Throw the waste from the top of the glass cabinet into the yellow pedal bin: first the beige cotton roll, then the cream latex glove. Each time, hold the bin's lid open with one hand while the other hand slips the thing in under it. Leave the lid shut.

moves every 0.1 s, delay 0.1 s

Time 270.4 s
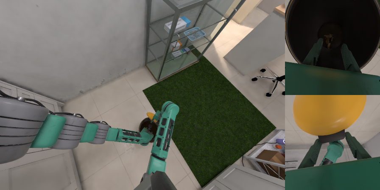C569 R526694265476592469579500438074e510621197 L518759258521594527578500437055e441630253

L493478500502500498500
L486463501504500497500
R500503499 L480454503505500496500
L471452509504500497500
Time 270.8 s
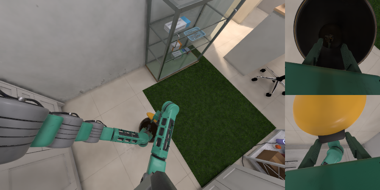C569 R526694265476592469579500438074e510621197 L514750258524592530578500437055e424631256

R500503499 L461458517503500498500
R496506494503501498500 L454470526
R491510488506501496500 L450480531500500500500
R483517478510501492500 L448487533499500501500
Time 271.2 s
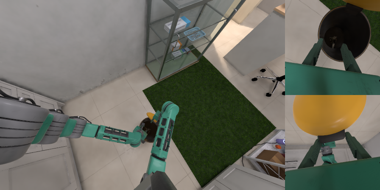C569 R526694265477592470579500438074e509621196 L501736263526591532578500437055e406629260

R478523472513501490500 L446490533499500502500
R476528469515501488500 L448491533499500502500
R477531470516501487500 L453492531499500501500
R479533472517500486500 L464493527
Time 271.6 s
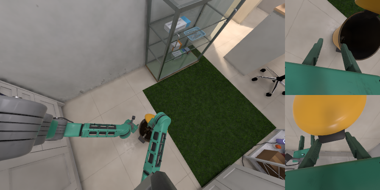C569 R519700256488598485578500438074e501629175 L481731276524592530578500437055e387621255

R481534474517500486500 L475495520500500500500
R483536476517500486500 L488497511
R485537478517500486500 L497498506
R487540480516500486500 L502499503
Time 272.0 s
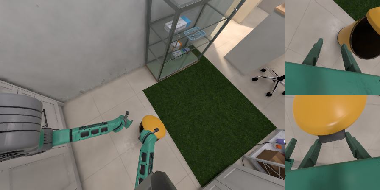C569 R510713246506600508578501437073e495629149 L470729283524593529578499437055e381616242

R489541482516500486500
R491543484516500485500
R493544487516500485500
R496545489515500485500
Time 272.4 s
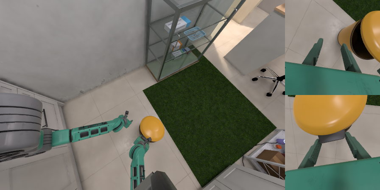C569 R504730238525591532578501437073e502627136 L470729283524593529578500437055e381616242

R498544492514500486500
R499539494513500488500
R500531496510500490500
R501524498508500492500
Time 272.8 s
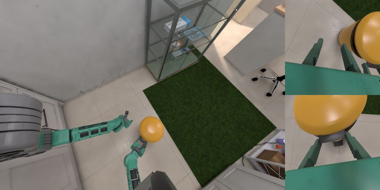C569 R502745235537579548578501437073e506629142 L470729283524593529578500437055e381616242

R502520499505500493500
R502517499504500494500
R502513500503500496500
R502507500501500497500
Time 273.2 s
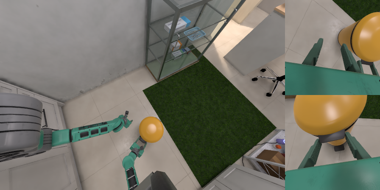C569 R502753235544571556578501437073e503631153 L470729283524593529578500437055e381616242

hold
hold
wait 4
L502500501
hold
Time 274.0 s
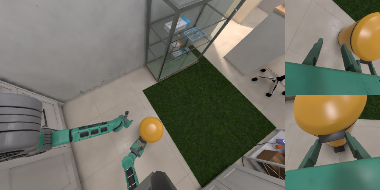C569 R501754235545569557578501437073e501631155 L470729283524593529578500437055e381616242

hold
hold
R502500500500500499525
hold
hold
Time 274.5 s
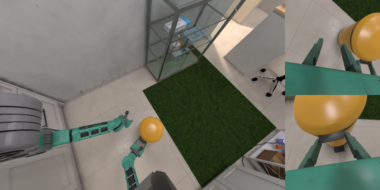C569 R502754235545569557578501437073e501631155 L470729284524593529578500437055e381617242

hold
R501500500
hold
hold
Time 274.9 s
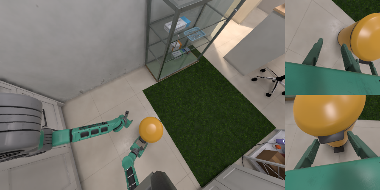C569 R502755235545569557578500437096e501631155 L470729284524593529578500437055e381617242

hold
hold
hold
R496494494
R493486488499500500500
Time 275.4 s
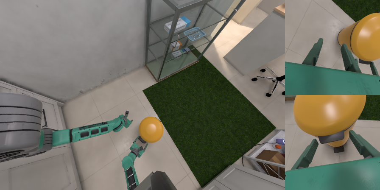C569 R502754235545569557578500437098e502631155 L470729284524593529578500437055e381617242

R493476478497500501500
R498469472495500504500
R508464468492500507500
R517462468489500509500
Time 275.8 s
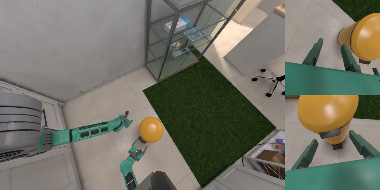C569 R499746228544572554578500437098e510629145 L470729284524593529578500437055e381617242

R523460468487500510500
R523460469487500511500
R522462471487500510500
R520465474489500509500
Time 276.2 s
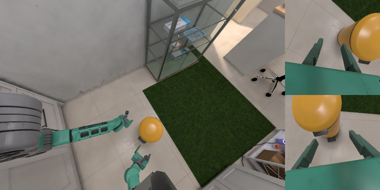C569 R508730214532586539578500438098e509616116 L470729284524593529578499437055e381617242

R516471480492500507500
R512480487494500505500
R507489494
hold
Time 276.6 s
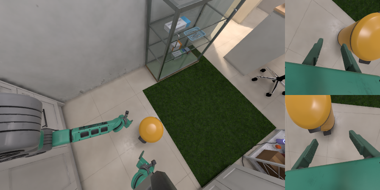C569 R514719206523593530578500438098e492610108 L470729283524593529578500437055e381617242

hold
hold
hold
hold
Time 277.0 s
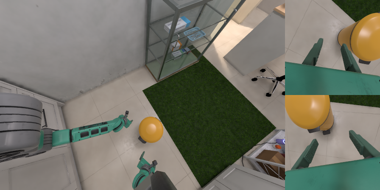C569 R514719206524593529578500438098e492610108 L470729284524593529578500437055e381617242

hold
hold
hold
hold
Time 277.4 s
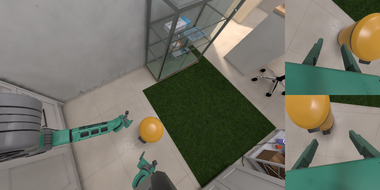C569 R514719206524593529578500438098e492610108 L470729284524593529578500437055e381617242

hold
hold
hold
hold
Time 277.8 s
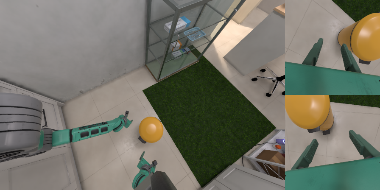C569 R514719206524593529578500438098e492610108 L470729284524593529578500437055e381617242

done
